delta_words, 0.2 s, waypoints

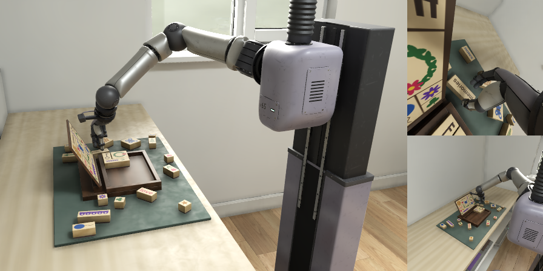R -330 527 1210, 5 99 -9, -51 10 85, 35, tips 12 16 104, 20 63 105, 5 63 105, -8 33 55. Base. Camera 580, 1 37 93, 100 -3 0

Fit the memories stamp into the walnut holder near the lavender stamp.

R right 0 tipaway 0t500500500i500500500m500500500r500500500 B500500500
